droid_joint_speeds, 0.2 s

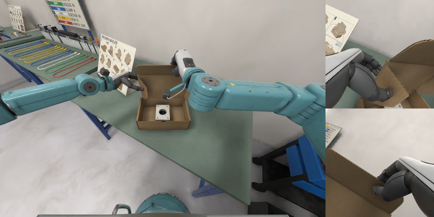R joints 90 33 -83 125 -1 -82 92, 575 -44 1083, 72 22 -66, 67 0 74, 0, tips 17 42 122, 22 54 126, 5 54 125. L joints 88 51 -90 97 91 -14 62, 605 101 982, 1 -88 -47, -100 -1 0, 47, tips 15 -15 124, 21 -77 125, 4 -77 126. Torso joints 251. Base. Head 0 49. Camera 167 0 1303, 66 0 -75, 0 -100 0

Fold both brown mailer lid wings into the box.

[-0.22, 0.02, -0.44, 0.03, -1.21, -0.02, 0.33, 1.00, 0.000, 0.000, 0.000, 0.000, 0.000, 0.000, 0.000, 0.000, 0.000, 0.02, 0.01, -0.01, 0.02, -0.05, 0.00, 0.06, 0.52, 0.007, -0.003, -0.002, 0.000, 0.000, 0.000, 0.000, 0.000, 0.000, -0.004, 0.000, 0.000, 0.00, 0.00, 0.00]
